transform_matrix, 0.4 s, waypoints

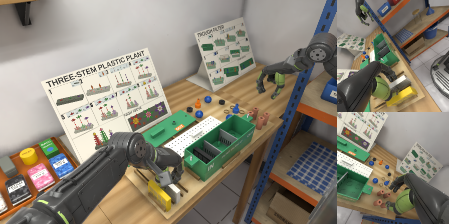R 388 -430 182, 0 0 -100, 99 -17 0, 32, tips 15 23 125, 24 71 125, 6 70 126, -10 40 66, -22 39 59. L 408 27 68, -1 0 -100, -1 100 0, 20, tips 15 -29 124, 24 -64 125, 7 -64 125, -10 -40 66, -21 -40 59. Base. Camera 110 300 614, 59 -54 -60, -67 -74 0
right matrix: 0.168 0.986 0.003 0.388 0.986 -0.168 0.001 -0.430 0.002 0.003 -1.000 0.182; gripper: 0.032; thumb: 0.015 0.023 0.125; index: 0.024 0.071 0.125; middle: 0.006 0.070 0.126; ring: -0.010 0.040 0.066; little: -0.022 0.039 0.059
left matrix: -1.000 -0.007 -0.014 0.408 -0.007 1.000 0.003 0.027 0.014 0.003 -1.000 0.068; gripper: 0.020; thumb: 0.015 -0.029 0.124; index: 0.024 -0.064 0.125; middle: 0.007 -0.064 0.125; ring: -0.010 -0.040 0.066; little: -0.021 -0.040 0.059
base: 0.000 0.000 0.000

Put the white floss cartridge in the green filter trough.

right matrix: 0.168 0.986 0.003 0.388 0.986 -0.168 0.001 -0.430 0.001 0.003 -1.000 0.183; gripper: 0.033; little: -0.022 0.038 0.060
left matrix: -1.000 -0.007 -0.012 0.408 -0.007 1.000 0.002 0.027 0.012 0.002 -1.000 0.067; gripper: 0.011; thumb: 0.015 -0.034 0.124; index: 0.024 -0.059 0.125; middle: 0.007 -0.059 0.125
